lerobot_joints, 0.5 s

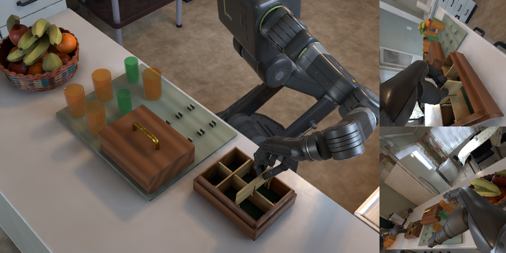R joints 75 51 -18 113 -78 63 -100, 454 -131 302, -14 97 -19, 99 14 -2, 96, tips 15 -12 123, 21 106 124, 4 106 125, -13 107 122, -28 104 102. L joints 145 100 -103 74 121 -96 -95, 370 604 94, 48 3 -88, -30 94 -13, 0, tips 14 -40 124, 24 -53 125, 7 -54 125, -10 -43 56, -22 -42 51. Torso joints 182. Base. Camera 868 1167 1039, -31 -60 -73, -90 44 2
{"right_j1.pos": 75.0, "right_j2.pos": 50.5, "right_j3.pos": -18.2, "right_j4.pos": 112.7, "right_j5.pos": -78.4, "right_j6.pos": 63.4, "right_j7.pos": -99.8, "right_grip.pos": 100, "right_thumb_x.pos": 14.9, "right_thumb_y.pos": -12.0, "right_thumb_z.pos": 123.1, "right_index_x.pos": 21.1, "right_index_y.pos": 105.6, "right_index_z.pos": 124.2, "right_middle_x.pos": 3.9, "right_middle_y.pos": 106.3, "right_middle_z.pos": 125.3, "right_ring_x.pos": -12.6, "right_ring_y.pos": 106.7, "right_ring_z.pos": 121.6, "right_little_x.pos": -28.1, "right_little_y.pos": 104.4, "right_little_z.pos": 102.2, "left_j1.pos": 144.7, "left_j2.pos": 100.2, "left_j3.pos": -102.7, "left_j4.pos": 73.8, "left_j5.pos": 121.4, "left_j6.pos": -95.8, "left_j7.pos": -94.6, "left_grip.pos": 0, "left_thumb_x.pos": 14.2, "left_thumb_y.pos": -39.8, "left_thumb_z.pos": 123.6, "left_index_x.pos": 24.1, "left_index_y.pos": -52.9, "left_index_z.pos": 124.6, "left_middle_x.pos": 7.4, "left_middle_y.pos": -54.0, "left_middle_z.pos": 124.7, "left_ring_x.pos": -10.3, "left_ring_y.pos": -43.0, "left_ring_z.pos": 56.1, "left_little_x.pos": -22.0, "left_little_y.pos": -41.6, "left_little_z.pos": 50.8, "t1.pos": 182.0, "forward.pos": 0.0, "left.pos": 0.0, "turn_left.pos": 0.0}

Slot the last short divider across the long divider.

{"right_j1.pos": 75.0, "right_j2.pos": 50.6, "right_j3.pos": -18.2, "right_j4.pos": 112.7, "right_j5.pos": -78.4, "right_j6.pos": 63.4, "right_j7.pos": -99.8, "right_grip.pos": 100, "right_thumb_x.pos": 14.9, "right_thumb_y.pos": -12.0, "right_thumb_z.pos": 123.1, "right_index_x.pos": 21.1, "right_index_y.pos": 105.6, "right_index_z.pos": 124.3, "right_middle_x.pos": 3.9, "right_middle_y.pos": 106.3, "right_middle_z.pos": 125.3, "right_ring_x.pos": -12.6, "right_ring_y.pos": 106.7, "right_ring_z.pos": 121.6, "right_little_x.pos": -28.2, "right_little_y.pos": 104.3, "right_little_z.pos": 102.2, "left_j1.pos": 142.2, "left_j2.pos": 102.9, "left_j3.pos": -105.9, "left_j4.pos": 75.7, "left_j5.pos": 122.5, "left_j6.pos": -91.6, "left_j7.pos": -98.2, "left_grip.pos": 0, "left_thumb_x.pos": 17.2, "left_thumb_y.pos": -57.8, "left_thumb_z.pos": 115.6, "left_index_x.pos": 22.1, "left_index_y.pos": -45.6, "left_index_z.pos": 121.6, "left_middle_x.pos": 5.8, "left_middle_y.pos": -44.1, "left_middle_z.pos": 119.7, "left_ring_x.pos": -10.6, "left_ring_y.pos": -42.5, "left_ring_z.pos": 55.9, "left_little_x.pos": -21.7, "left_little_y.pos": -41.6, "left_little_z.pos": 50.7, "t1.pos": 182.0, "forward.pos": 0.0, "left.pos": 0.0, "turn_left.pos": 0.0}
